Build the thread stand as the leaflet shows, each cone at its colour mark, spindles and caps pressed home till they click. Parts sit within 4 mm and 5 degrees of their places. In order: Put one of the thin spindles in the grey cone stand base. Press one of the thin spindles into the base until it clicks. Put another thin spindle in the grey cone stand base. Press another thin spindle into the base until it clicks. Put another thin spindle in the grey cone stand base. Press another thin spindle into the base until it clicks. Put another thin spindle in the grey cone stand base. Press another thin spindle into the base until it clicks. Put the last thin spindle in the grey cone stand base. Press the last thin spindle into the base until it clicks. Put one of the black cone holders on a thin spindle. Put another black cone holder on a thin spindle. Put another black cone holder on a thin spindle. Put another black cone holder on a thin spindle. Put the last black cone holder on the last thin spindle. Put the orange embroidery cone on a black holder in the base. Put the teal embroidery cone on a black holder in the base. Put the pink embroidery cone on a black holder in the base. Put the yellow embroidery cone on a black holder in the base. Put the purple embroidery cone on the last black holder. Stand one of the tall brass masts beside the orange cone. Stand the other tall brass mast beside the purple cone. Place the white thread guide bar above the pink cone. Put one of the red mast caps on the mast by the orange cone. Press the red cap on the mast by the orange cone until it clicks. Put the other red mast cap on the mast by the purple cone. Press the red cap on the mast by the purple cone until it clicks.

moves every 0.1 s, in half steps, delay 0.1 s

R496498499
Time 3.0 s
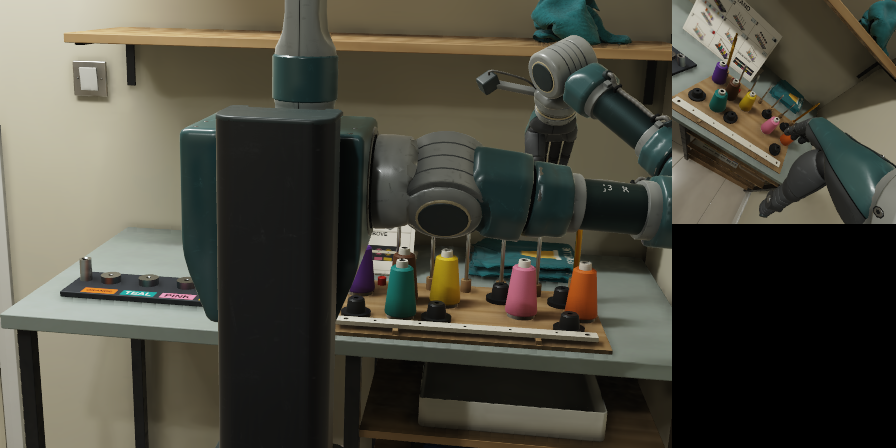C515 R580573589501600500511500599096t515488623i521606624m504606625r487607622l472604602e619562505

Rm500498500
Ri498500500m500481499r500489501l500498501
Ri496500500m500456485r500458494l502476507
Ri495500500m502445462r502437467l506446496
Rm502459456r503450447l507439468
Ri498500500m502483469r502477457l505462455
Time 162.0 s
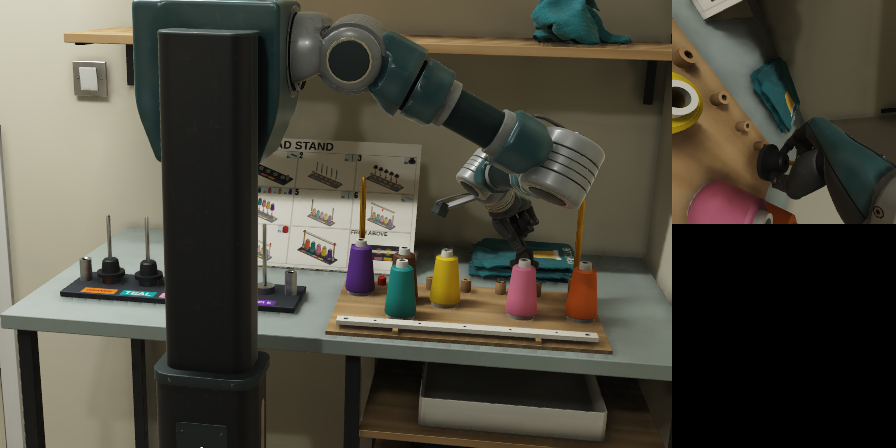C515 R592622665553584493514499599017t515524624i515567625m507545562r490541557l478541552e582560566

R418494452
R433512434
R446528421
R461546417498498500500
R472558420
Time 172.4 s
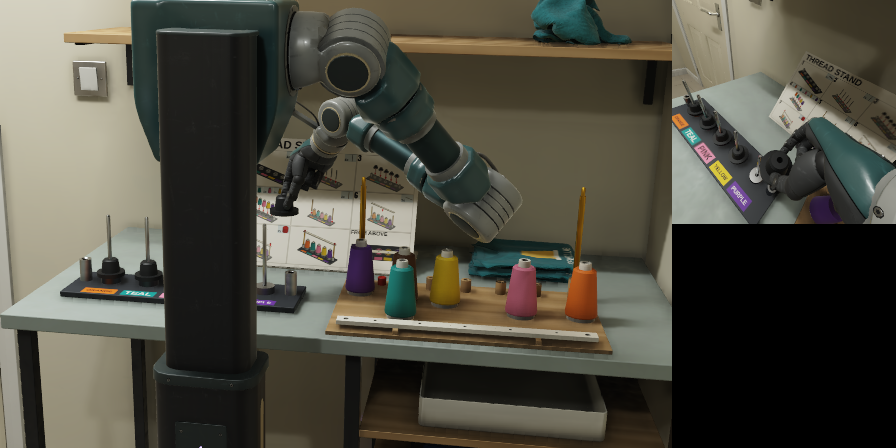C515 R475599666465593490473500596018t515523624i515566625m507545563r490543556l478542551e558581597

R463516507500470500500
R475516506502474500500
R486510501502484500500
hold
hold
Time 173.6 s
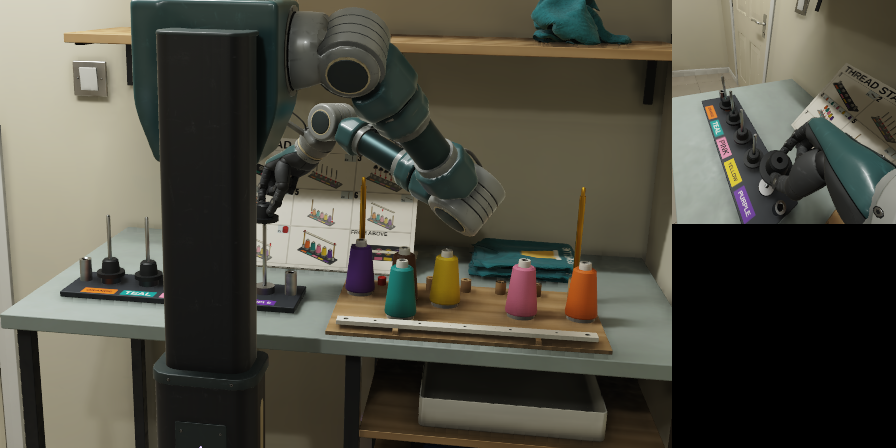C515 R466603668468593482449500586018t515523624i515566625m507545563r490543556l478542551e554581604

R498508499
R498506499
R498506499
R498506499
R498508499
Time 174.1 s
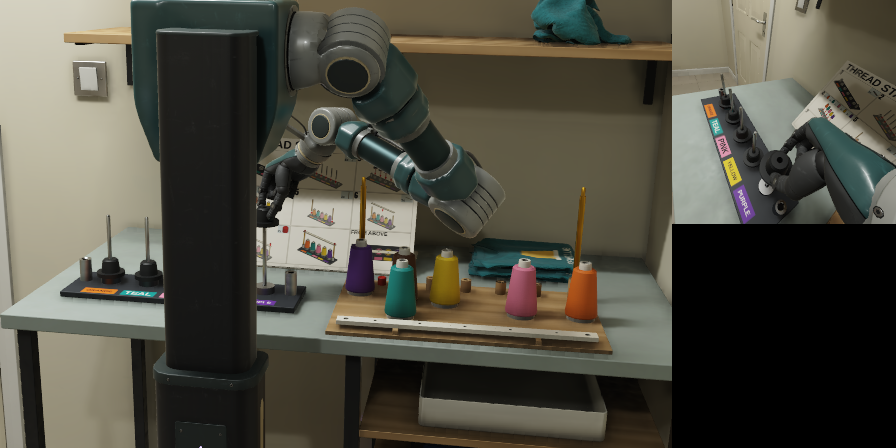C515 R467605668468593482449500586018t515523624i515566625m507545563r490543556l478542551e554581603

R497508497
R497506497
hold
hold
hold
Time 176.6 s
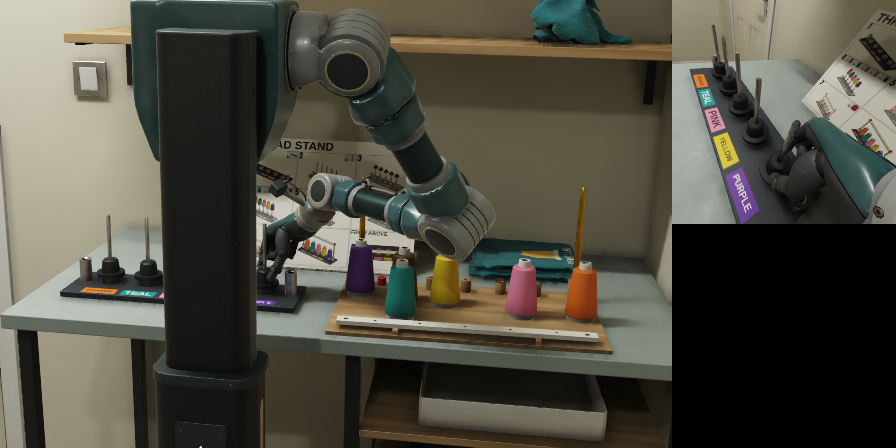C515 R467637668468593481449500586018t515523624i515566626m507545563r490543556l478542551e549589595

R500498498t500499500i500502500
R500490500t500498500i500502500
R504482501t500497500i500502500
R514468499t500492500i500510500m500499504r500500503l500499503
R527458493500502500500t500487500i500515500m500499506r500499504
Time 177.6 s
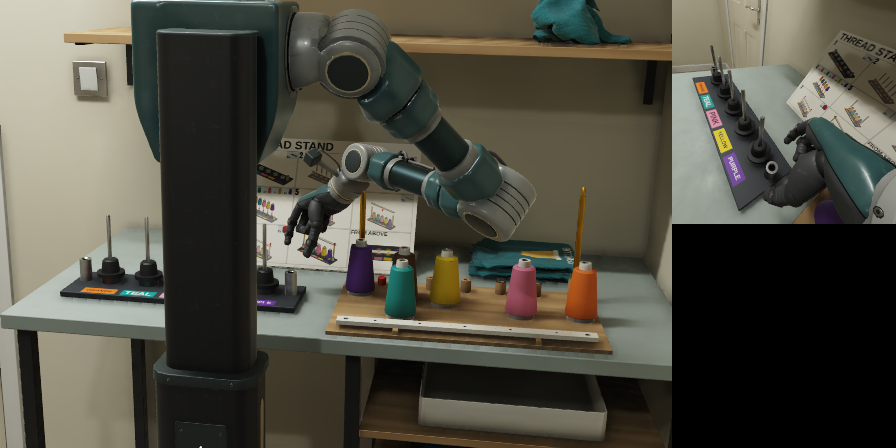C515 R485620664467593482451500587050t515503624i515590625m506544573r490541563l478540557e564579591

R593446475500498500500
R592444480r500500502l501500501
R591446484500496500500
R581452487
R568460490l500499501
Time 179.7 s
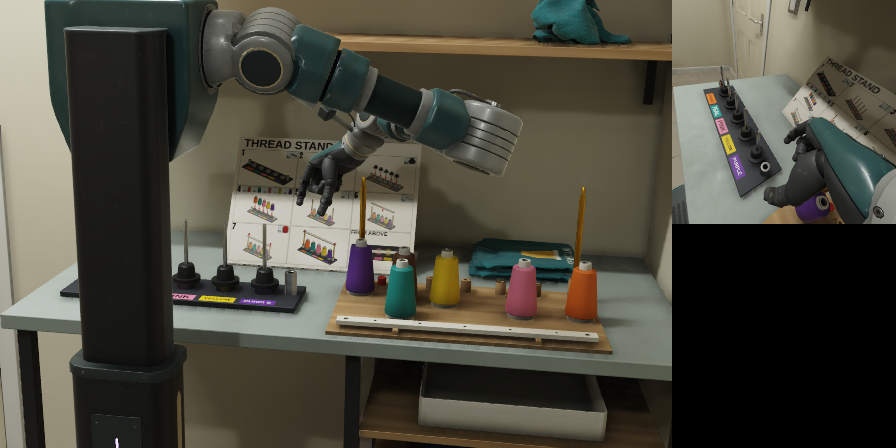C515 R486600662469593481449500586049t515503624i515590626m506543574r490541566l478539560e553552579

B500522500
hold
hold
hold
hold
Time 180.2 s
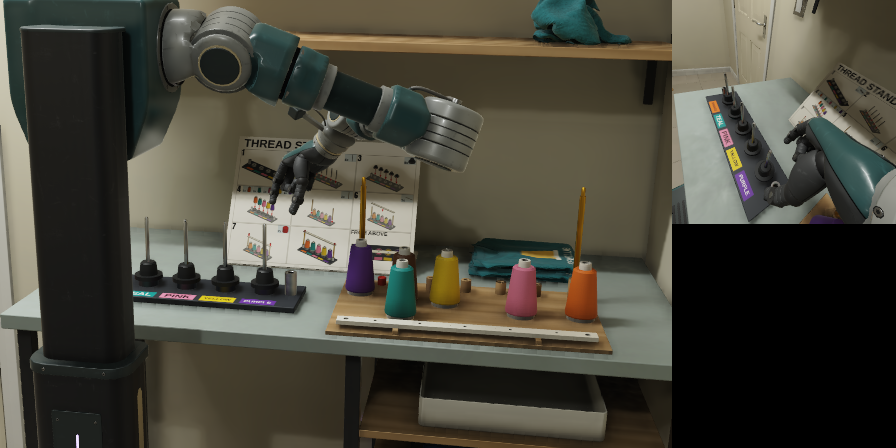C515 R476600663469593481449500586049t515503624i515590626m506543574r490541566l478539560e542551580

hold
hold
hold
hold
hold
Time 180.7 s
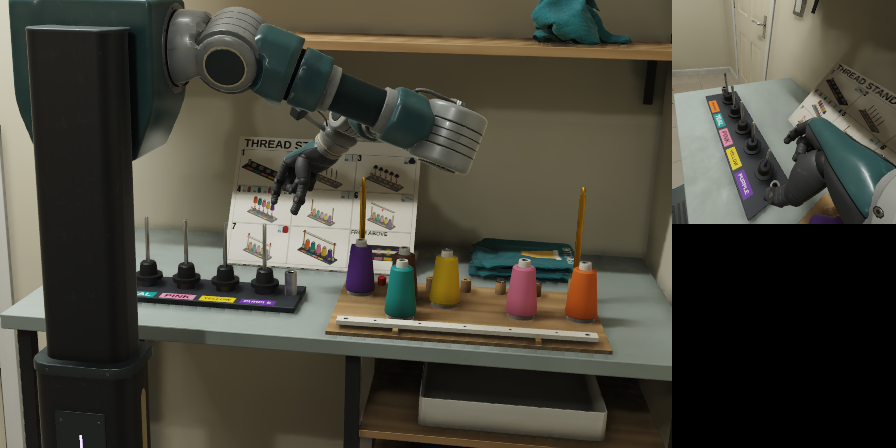C515 R476600664468593481449500586049t515503624i515590626m506543574r490541566l478539560e542552580

hold
R509488502500508500500
R523476509500518500500
R540466521501526498500
R553462532501530498500
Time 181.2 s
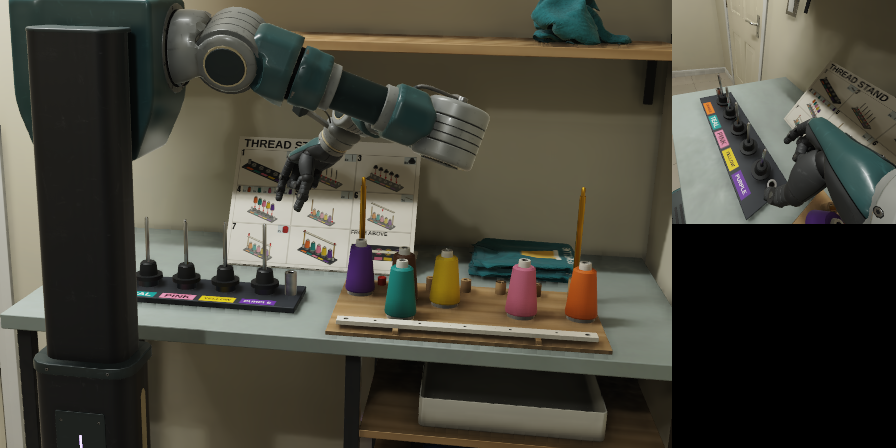C515 R479598665467593483454500589049t515503624i515590626m506543574r490541566l478539560e543549579

R567460546501534498500
R574464552499536496500
R581470553499538496500
R584478548501538498500
R588488539501538498500
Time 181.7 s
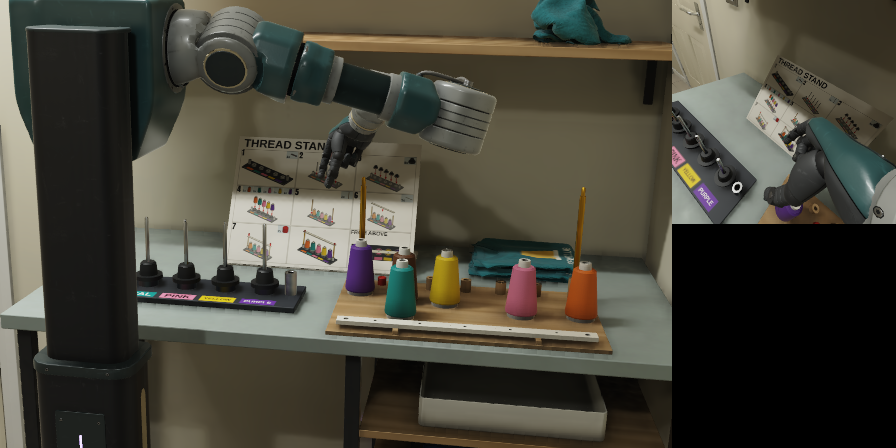C515 R497588677466594494484501599049t515503624i515590626m506543574r490541566l478539560e545544578

R589496534501538498500
R591508525500538498500
R591518519500538498500
R593528510500538498500
R592534505500538498500
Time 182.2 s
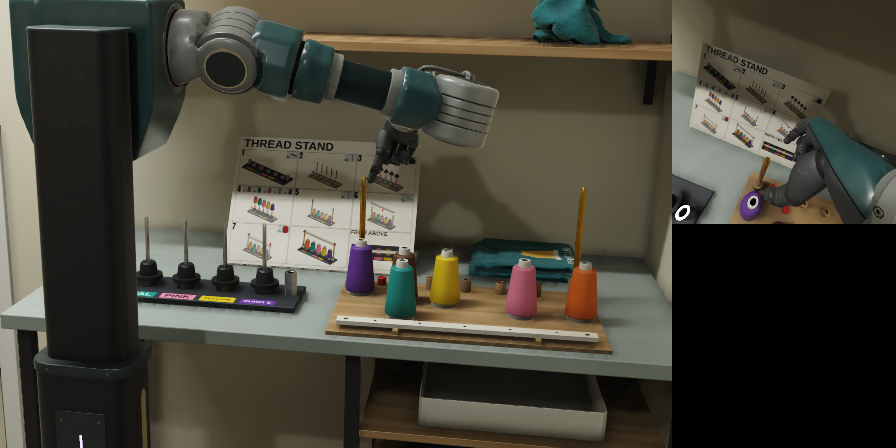C515 R522589686467594506519501598049t515503624i515590626m506543574r490541566l478539560e546541577

R592540496500540498500
R589542493500540498500
R588544489500538498500
R587544485500538498500
R588542481500538498500
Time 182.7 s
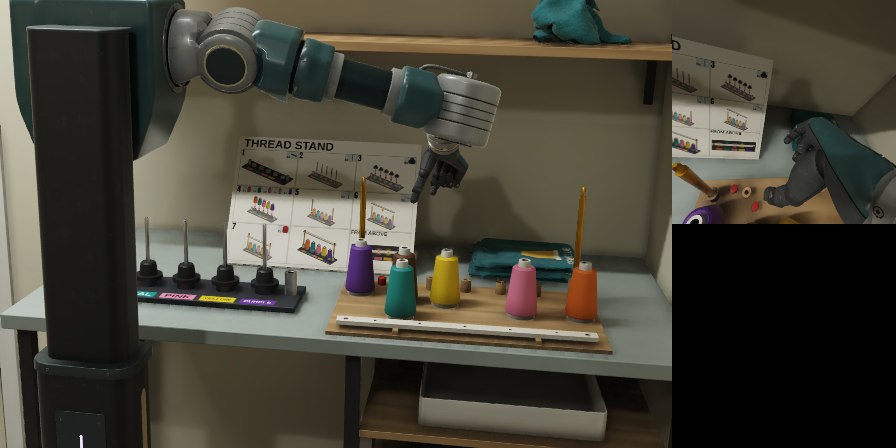C515 R548600686472594516551501586049t515503624i515590626m506543574r490541566l478539560e546541575

R589538476500538498500
R589534470500538498500
R590530464500538498500
R589524458500540498500
R589518452500540500500
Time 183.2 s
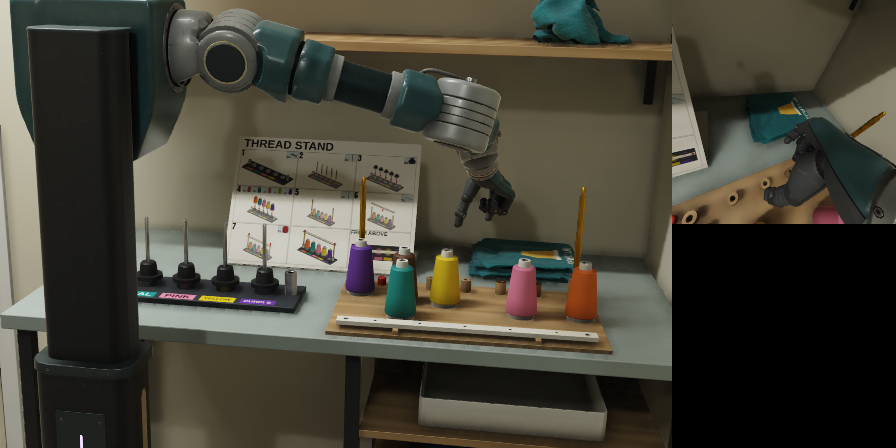C515 R572610679479595524578501563049t515503624i515590626m506543574r490541566l478539560e546543573

R588514446500538500500
R584510441500538498500
R581506435501538498500e504482491
R578502432502538500500
R575500428502538500500
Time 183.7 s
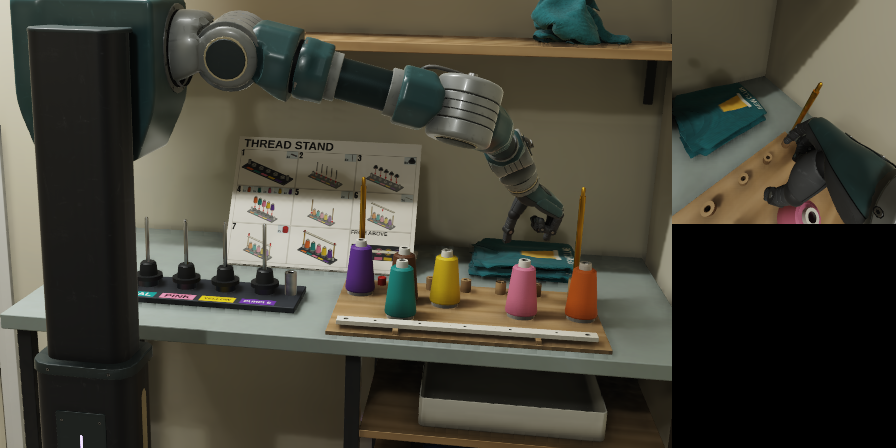C515 R596614665489595531595500532049t515503624i515590626m506543574r490541566l478539560e546540570

R567500428500538500500
R556498435500536500500
R544500444502532500500
R531502458502528500500
R520502471500524500500
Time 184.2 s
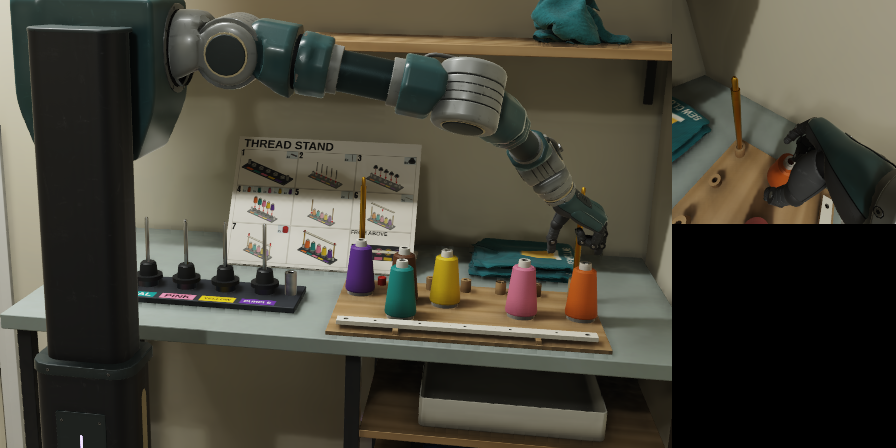C515 R613614650499594534600500502049t515503624i515590626m506543574r490541566l478539560e547535568

R507502486500516500500
hold
hold
hold
R497510495t500503500i500498500
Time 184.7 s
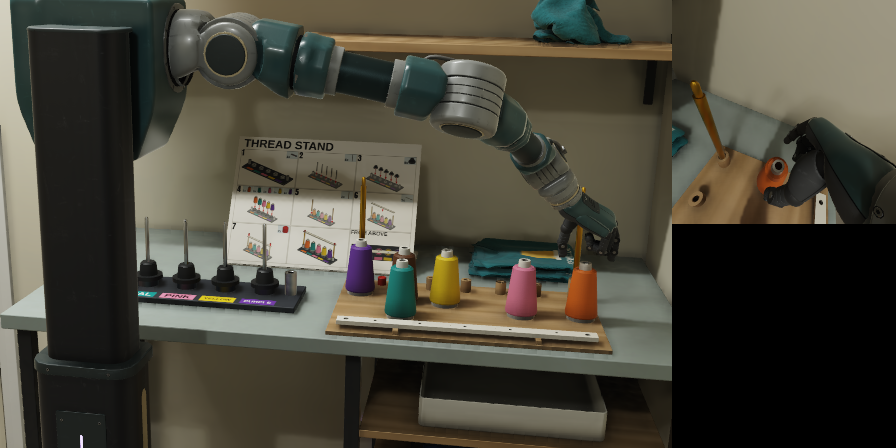C515 R618615645504594534599500488049t515503624i515590626m506543574r490541566l478539560e547536568

R498524492t500505500i500496500
R498532492t500505500
R497530497t500505500i500496500
R497528497t500505500i500496500
R495522497t500504500i500496500
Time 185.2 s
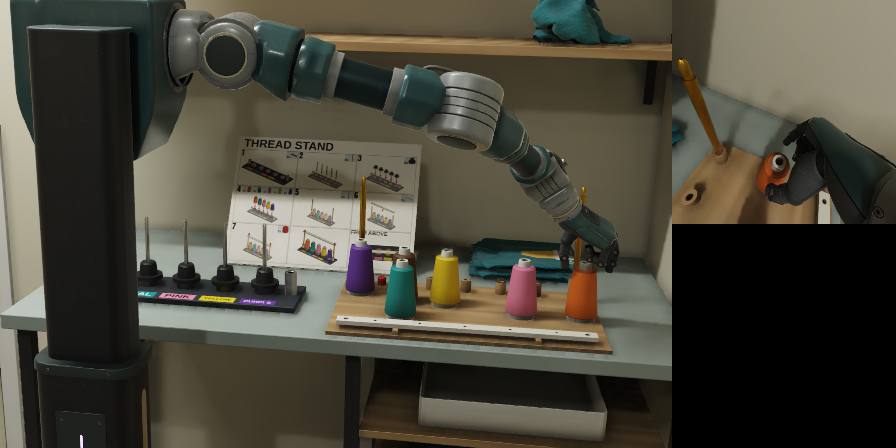C515 R618621644504594534599501488042t515508624i515586626m506543574r490541566l478539560e546541569

R495512497t500504500i500496500
Rt500503500i500496500
Rt500503500i500496500
R497498497t500503500i500495500
Rt500504500i500495500
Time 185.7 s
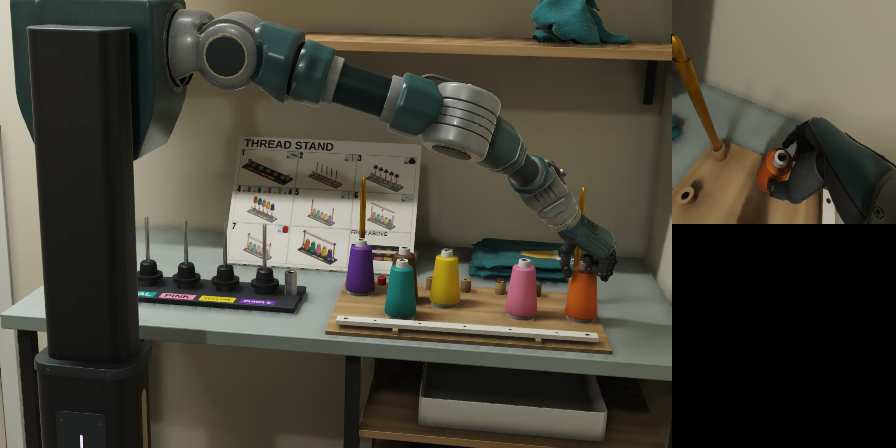C515 R618625644504594534599500488033t515514624i515579626m506543574r490541566l478539560e545544569

Rt500504500i500494500
Rt500504500i500494500
Rt500504500i500494500
Rt500502500i500496499
Rt501508499i501492498m500500498r500500498l501500498
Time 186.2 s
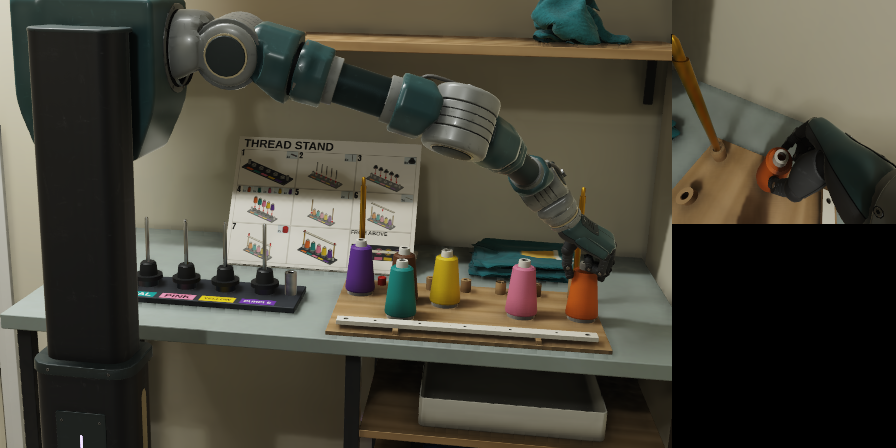C515 R618625644504594534599500488026t515517625i515573626m506543574r490541566l478539560e545544569

Rt501514498i502487497m500500497r500500497
Rt501515497i502486497m500500497l501500497
Rt501516497i501485497m500500497r500500497
R497496497m500500497r500500497l501500497
Rm500500497r500500497
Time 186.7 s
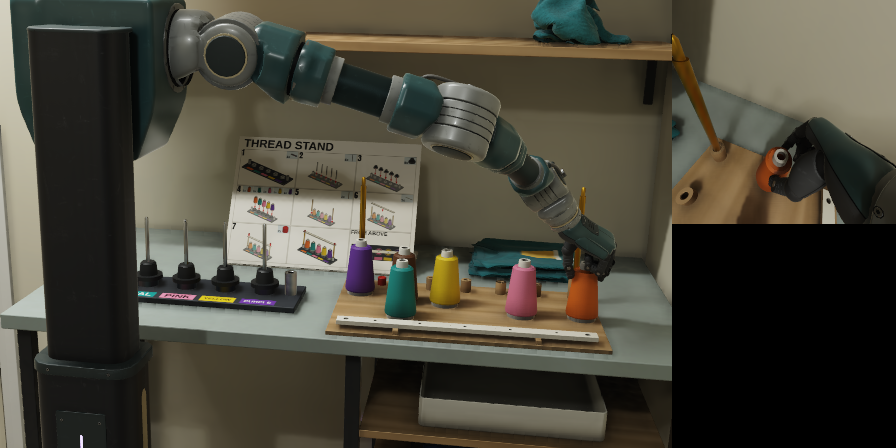C515 R618625644504594534599500488024t515519624i515572625m506544570r490541563l479539556e545544569

Rm500500497r500500497l500500498
Rm500500497r500500497l500500498
hold
R494490501500498500500m500500497r500501497l500501498
R491478504500492500500
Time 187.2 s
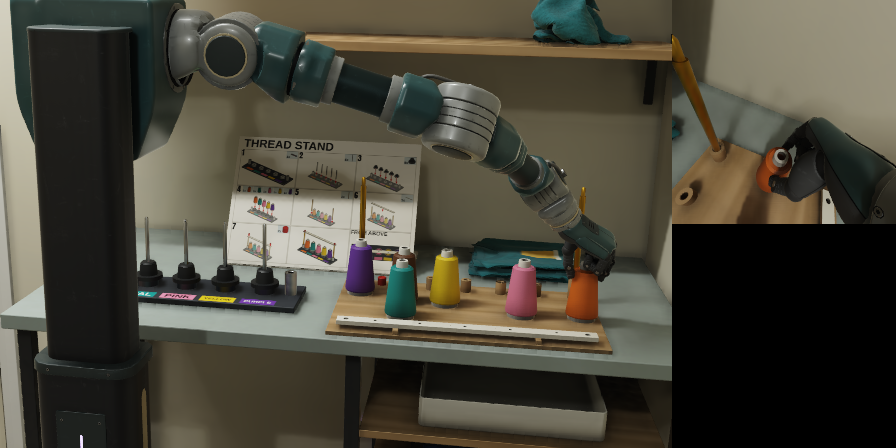C515 R618625644504594534599500488024t515519624i515572625m506544565r490540559l479539553e545544569

R479464517500484498500
R463458534500480498500m500501499r499501499l500501499
R444454551500476500500
R433452564500474500500
R424452570500474500500t500514497r500502499l500501500
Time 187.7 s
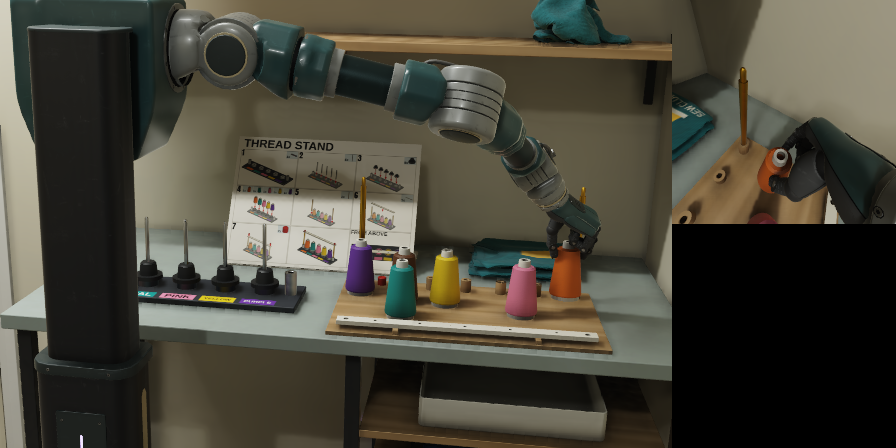C515 R609616653499594534600500505024t515519624i515572625m506544563r490542556l478541551e546538568

R420454571500474500500
R417456567502474501500
R415458566502474501500
R412460562500474500500
R410462561500474500500
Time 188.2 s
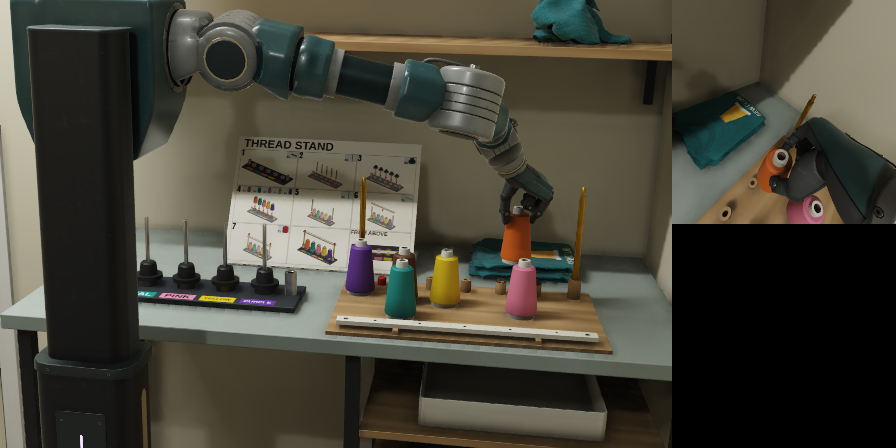C515 R588605672491594533596500528024t514519624i515571625m506545563r490543556l478542551e547538570

R407464557500474500500
R404466554500474500500
R403466548500472500500
R399468543502470501500e495514524
R396470539502470501500e495512524
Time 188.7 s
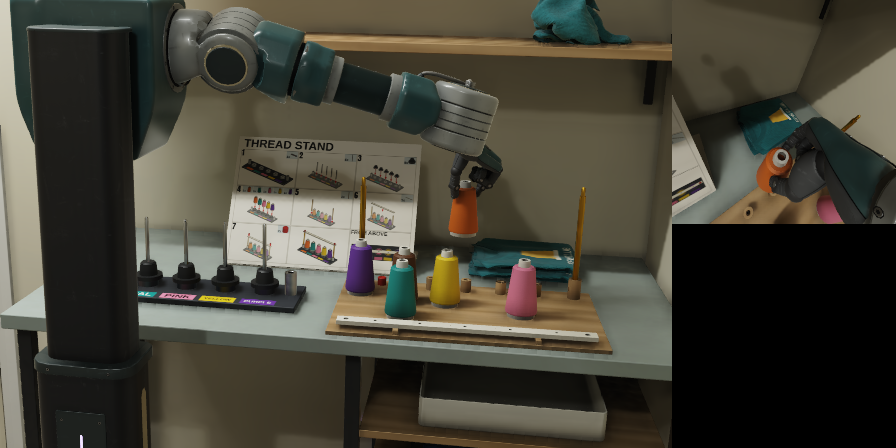C515 R563596687483594529586500550024t514519624i515571625m506545563r490543556l478542551e545544576

R393472536500470500500
R392474530500470500500
R391476526500468500500
R390476520500466500500
R386478515500466500500
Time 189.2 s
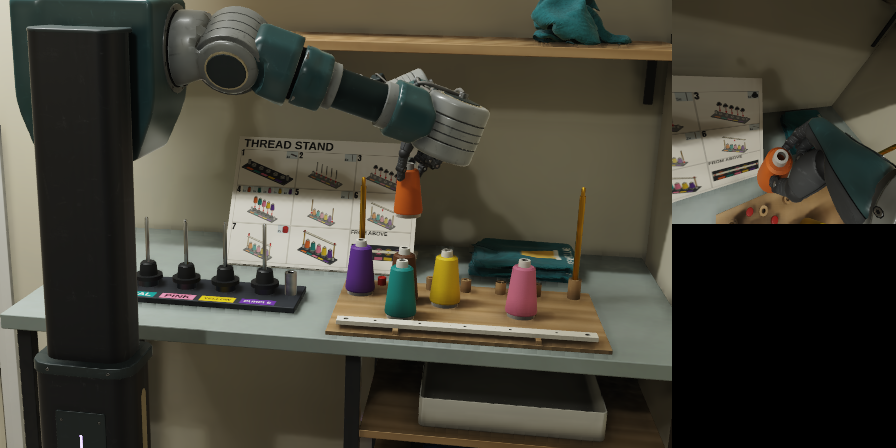C515 R535590696476594523569500572024t514519624i515571625m506545563r490543556l478542551e543549583

R387480511500468502500
R386482507500466502500
R385484501500464500500
R386484497502464500500
R385486491500464502500
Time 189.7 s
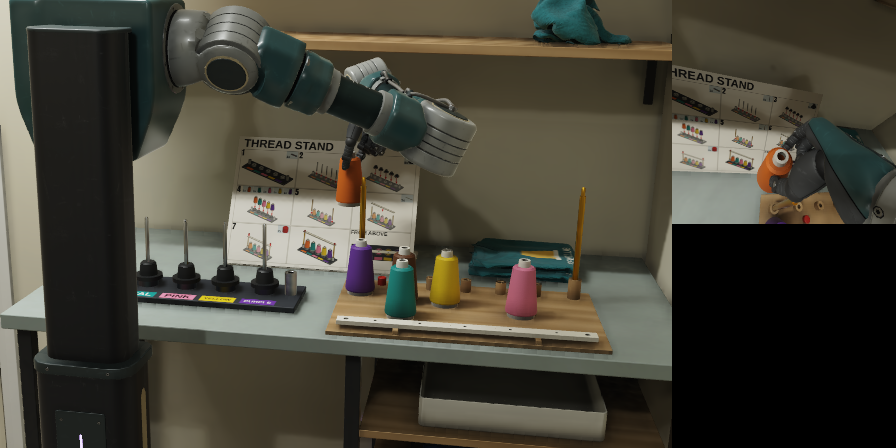C515 R505585698470594514543500590024t514519624i515571625m506545563r490543556l478542551e539554592

R386488488500464502500e483512533
R385490485500464500500e482512535
R387490482500464500500
R386492480500462500500
R388492478500462500500
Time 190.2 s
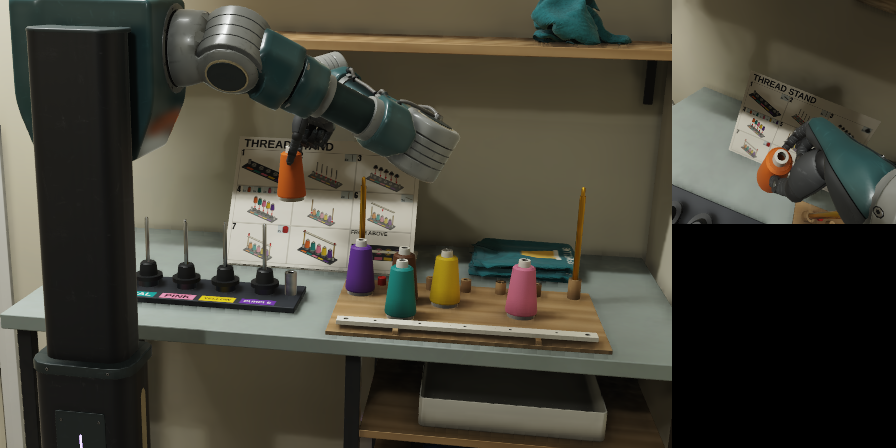C515 R475583695466594504511500599024t514519624i515571625m506545563r490543556l478542551e534559601

R387492476500464500500
R387494474500464500500
R387496474500464502500
R387496474500466502500
R387498474500468500500
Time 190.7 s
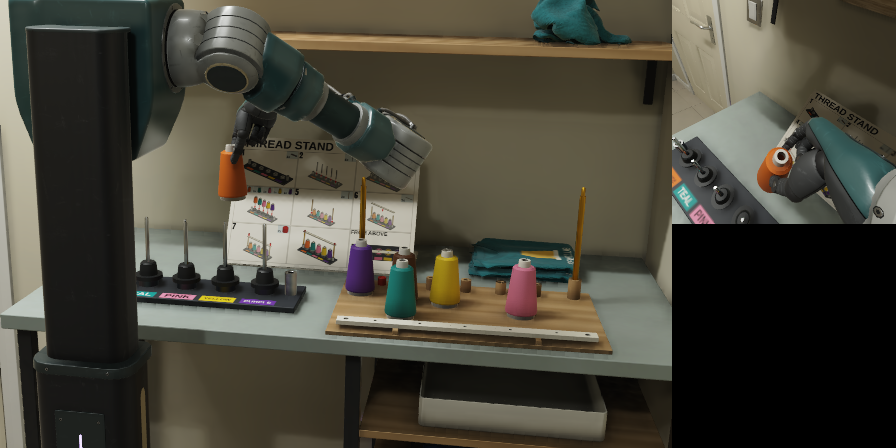C515 R445582689467594492478500597024t514519624i515571625m506545563r490543556l478542551e524564613

R387500474500470500500
R387502474500472500500
R387502474500472500500t502515498
R387502476500472500500
R387504476500474502500
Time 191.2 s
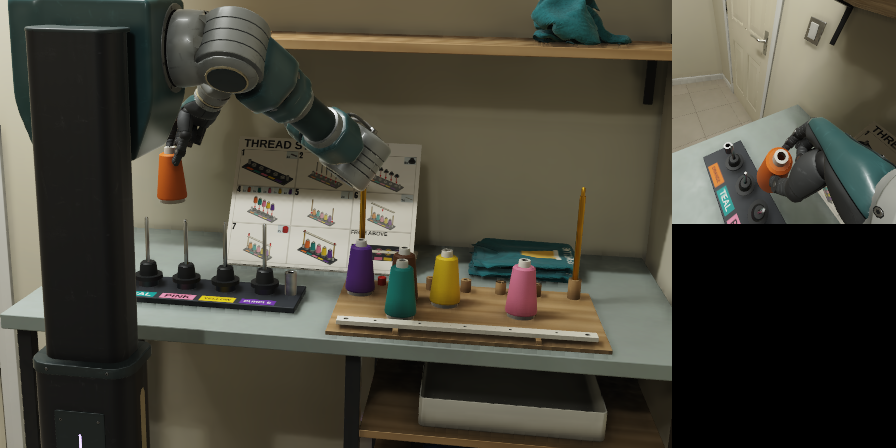C515 R415582682470594483452501588024t514519624i515571625m506545563r490543556l478542551e508568627

R392506477502474501500
R400508479500476500500e435498536
R420508484500476500500
R444508489500476502500
R467508491500482502500
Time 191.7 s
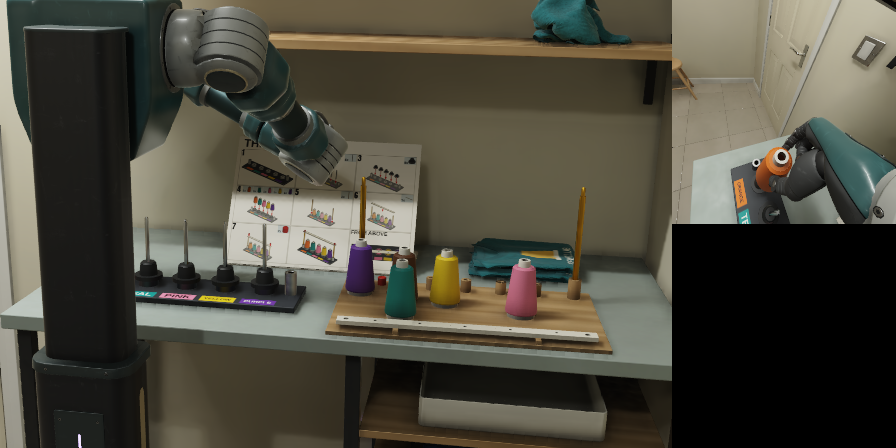C515 R390585678475594477433500574024t515519625i515571625m506545563r490543556l478542551e490569638

hold
hold
R500498498
hold
hold
hold
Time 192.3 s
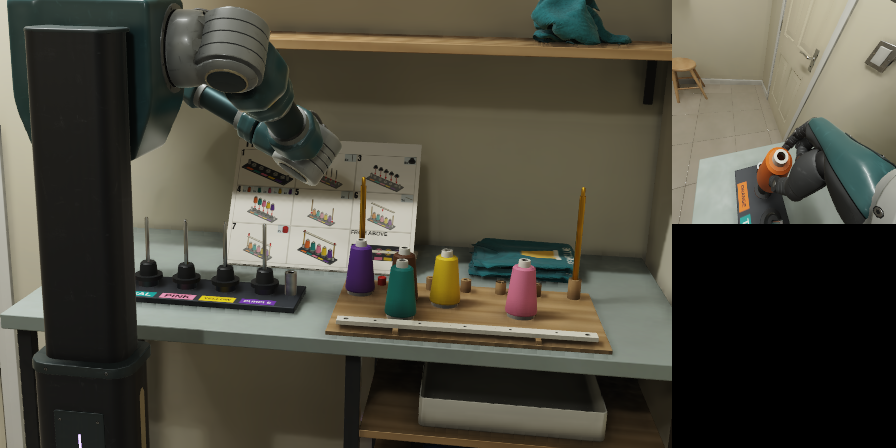C515 R388585677476594475429500570024t515519625i515571625m506545563r490543556l478542551e487569639

R498502499
hold
hold
hold
R495520503498500500500
R494544508496500501500
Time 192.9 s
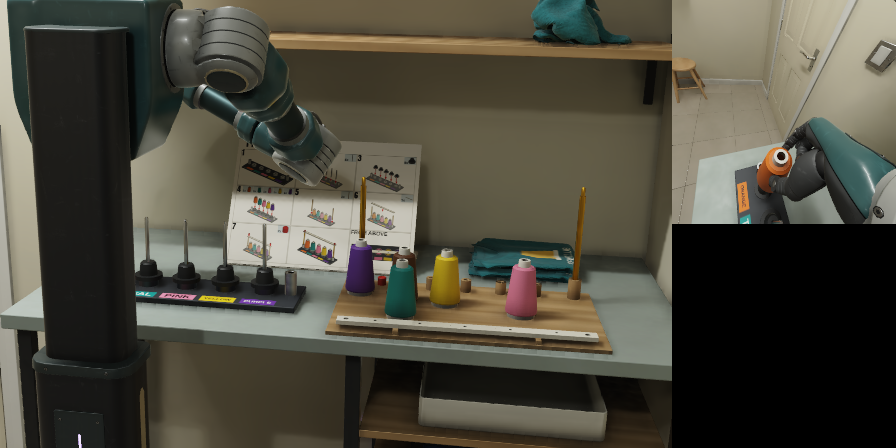C515 R388586677476594475429500570024t515519625i515571625m506545563r490543556l478542551e487569639

R495568505496500501500
R496582501
R498584499
R498578499
R498566499
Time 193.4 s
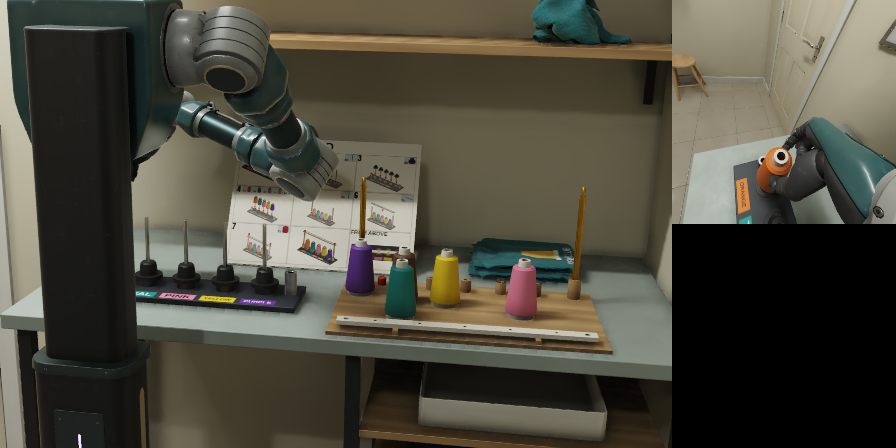C515 R387604678475593473429501570024t515519625i515571625m506545563r490543556l478542551e486576633

R498554499
R498542500
R500532498
R498516499
R498506499
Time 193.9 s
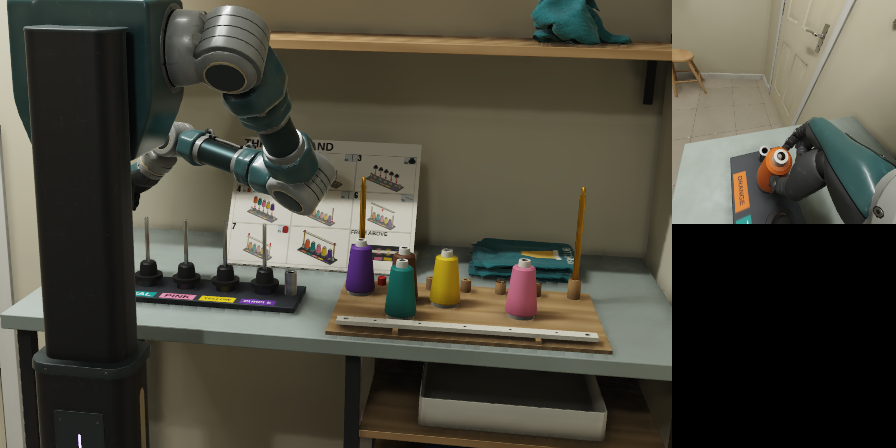C515 R387617678475593473429501570024t515519625i515571625m506545563r490543556l478542551e485581629

R498500499
hold
Rt501511498i502489498
Rt500504499i501496499
R498500499t500499500i500501500
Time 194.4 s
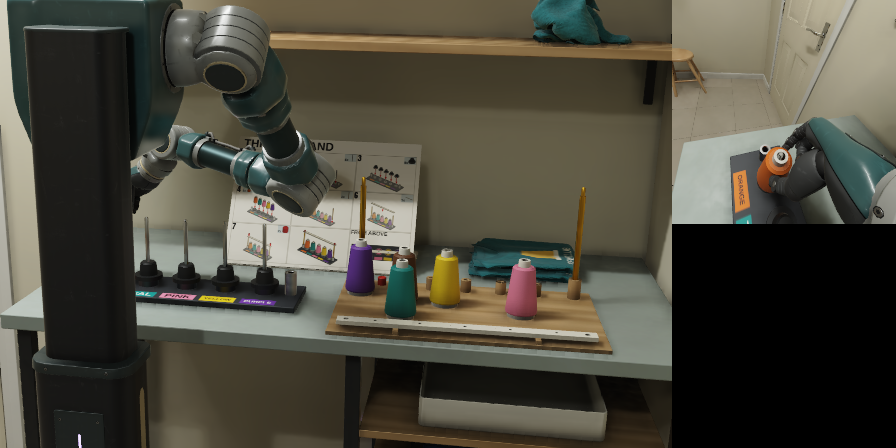C515 R387618678475593473429501570025t515519625i515572626m506545563r490543556l478542551e485581629

Rt500499500
R498498499t500498500i499502500
R500492498t500498500i500502500
R502484500t500495500i500506500m500500502r500499501l500499501
R510468500t501491500i501511500m500499506r500500503l500500503
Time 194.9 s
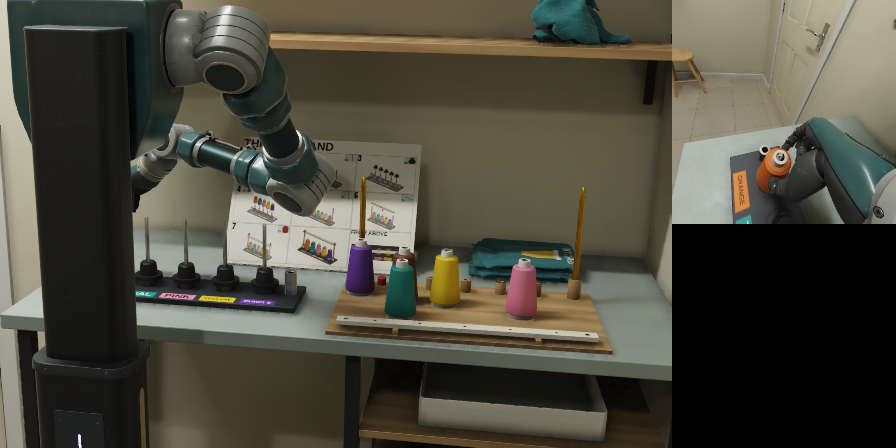C515 R387617678475593473429501570029t514516624i514575626m506545563r490543556l478542551e485581629

R522454499t501487500i501515500m500500506r500499504l500499503
R545446491t500491500i500511500m500500506r500496505l501498506
R567446480t500495500m500500506r500498506
R586456471500498500500r500500504l500500503
R593466467r500501503l500500502e587474467
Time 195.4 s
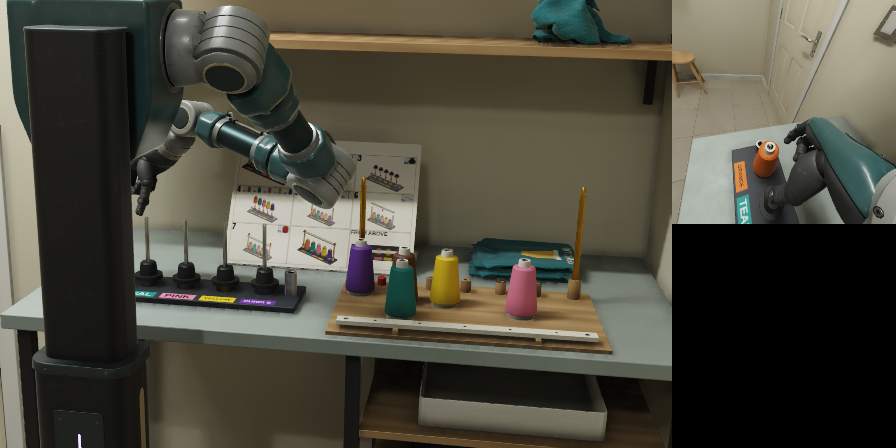C515 R399605676475593474429501570049t515503625i515590626m506544572r490540563l478539558e494577629

R599480468500496498500r500500502
R600488470500494498500
R600496470500492500500l501500501
R600500472500492500500
R602506471500492500500
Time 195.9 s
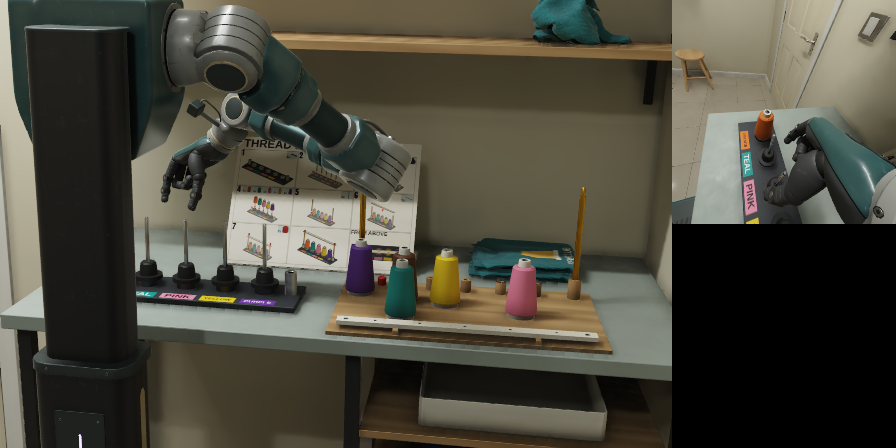C515 R424601669476593473426501568049t515503625i515590626m506544574r490541566l478539559e517571616

R602508471500492500500
R602508471500492500500
R601506474500492498500
R601504474500492498500
R601504474500492500500
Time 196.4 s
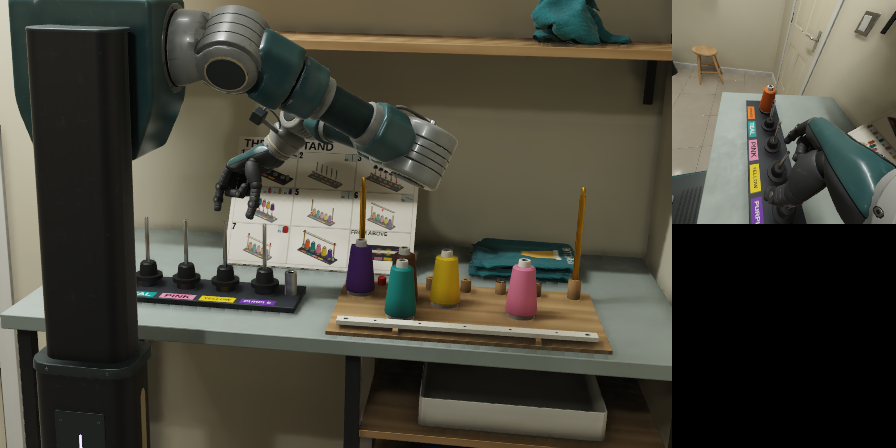C515 R455603661479594472421501562049t515503625i515590626m506544574r490541566l479539560e533562598

R602504471500492500500
R602504471500492500500
R602504471500492500500
R600506472500494500500
R600508472500494498500
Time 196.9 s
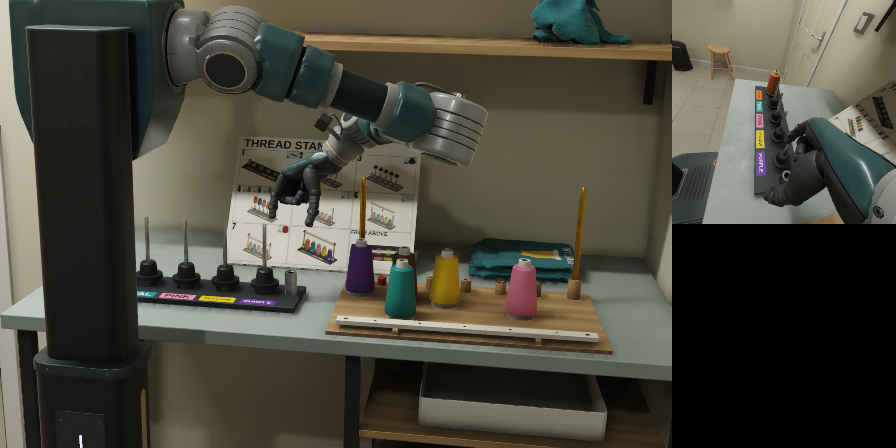C515 R483604653480594471417500556049t515503625i515590626m506544574r490541566l479539560e543549583

R600510472501494498500
R601514474502494500500
R601518474500494500500
R601522474e505476488
R597522475500496500500
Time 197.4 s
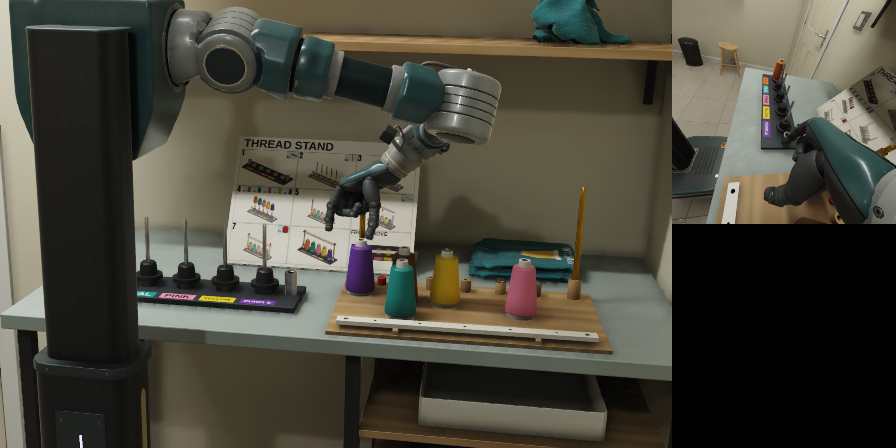C515 R510608646482594470415500552049t515503625i515590626m506544574r490541566l479539560e546540574

R589522476
R575524480501498498500
R554522485501498498500
R533516490
R513508495500498500500
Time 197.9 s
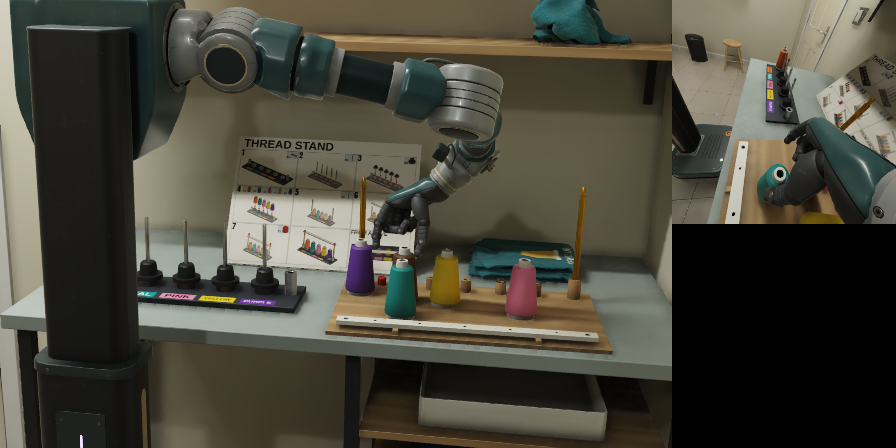C515 R531614641483594471414500550049t515503625i515590626m506544574r490541566l479539560e547538573

R501502498
hold
hold
R500512502t500504500i500497500
R502524508
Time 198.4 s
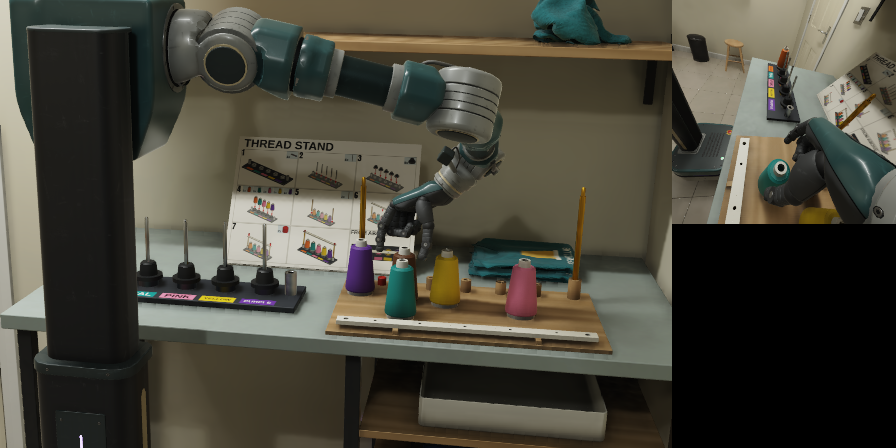C515 R532615641483594470413500550049t515503625i515590626m506544574r490541566l479539560e546539573

R500532508t500504500i500496500
R499532506t500504500i500496500
R499530502
R498524499t500503500i500496500
R497514497t500503500i500496500
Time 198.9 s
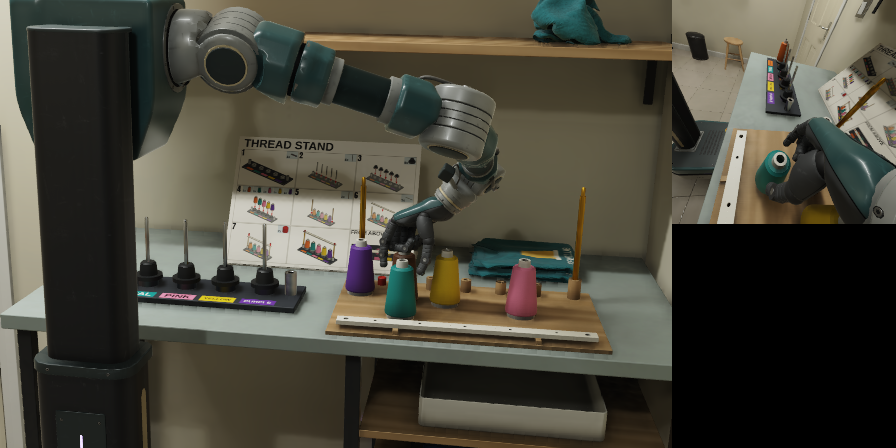C515 R533623643483594470413500550040t515509625i515584626m506544574r490541566l479539560e545546576

Rt500503500i500496500
Rt500503500i500496500
Rt500503500i500495500
Rt500503500i500495500
Rt500504500i500494500
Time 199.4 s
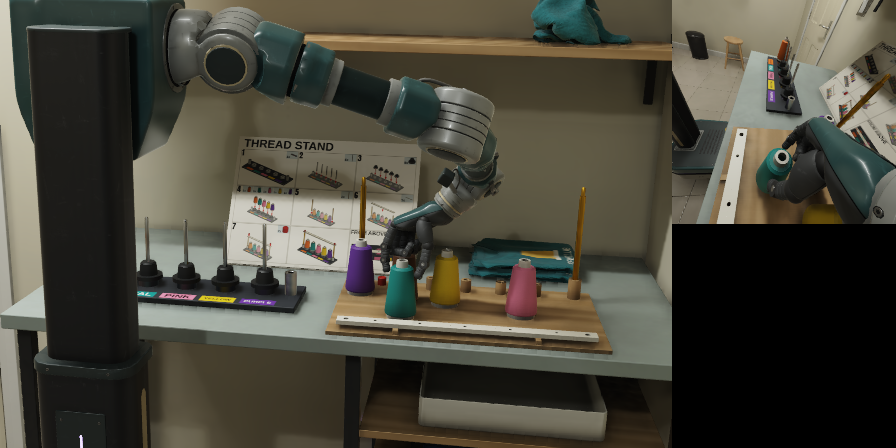C515 R533625642483594470413500550033t515513625i515578626m506544574r490541566l479539560e544547577

Rt500504500i500494500
Rt500504500i500494500
Rt500504500i500499500
Rt500502499i500496499
Rt501507499i501491498m500500499r500500499l500500499
Rt501512498i502485497m500500497r500500497l500500497
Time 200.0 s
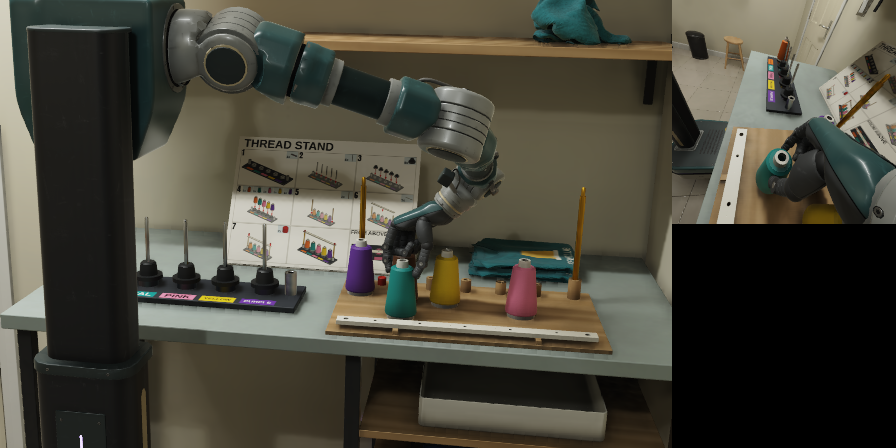C515 R533625642483594470413500550026t515517624i515572626m506544574r490541566l479539560e544547577

Rt501515498i502485497l501500497
Rt501516497m500500497r500500497
Ri502486496m500500497r500500497l501501498
Rm500500497l500500498
Rm500500497r500500497l500500498
R496494499i501485497m500500497l500500498
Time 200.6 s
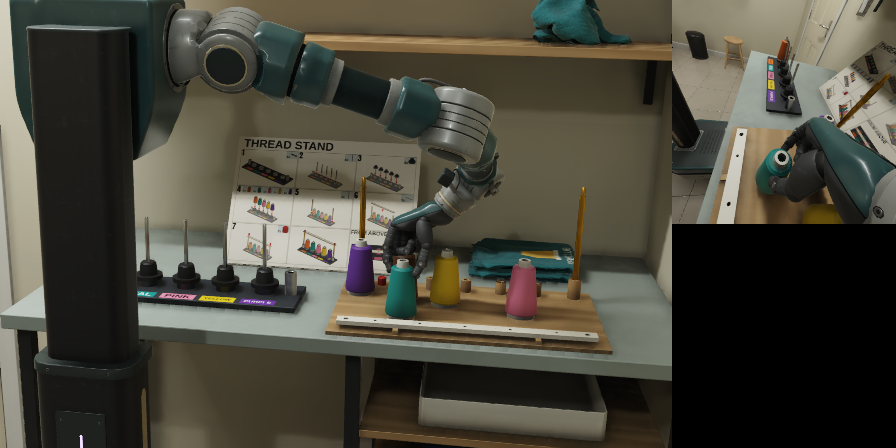C515 R533625642483594470413500550024t515518624i516570625m506544568r490540561l479540555e544547577

R492484500m500500497r500501497l500501498
R478472501
R458462504m500500497r500501498l500501498
R436456507
R418452511500502500500
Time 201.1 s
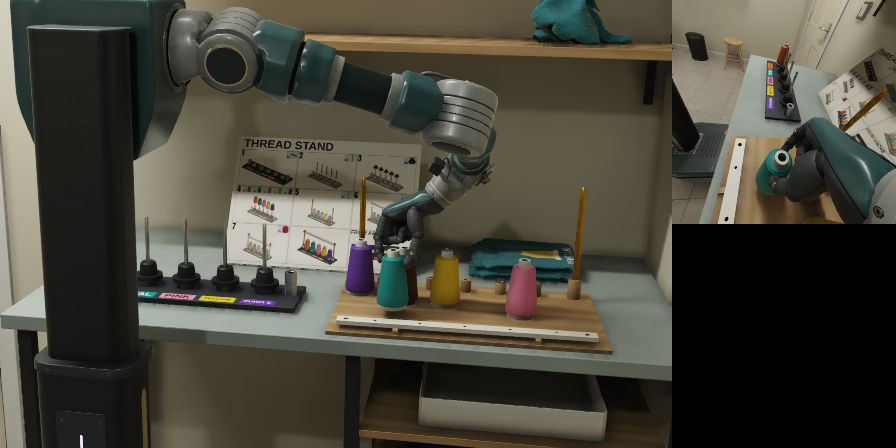C515 R527619643483594470413500550024t515519624i514571626m506544564r490541557l478541552e545544575

R404450513m500501499r499501499l500501499
R400452512500502500500
R398454512500502500500
R396458513500504500500
R394462511
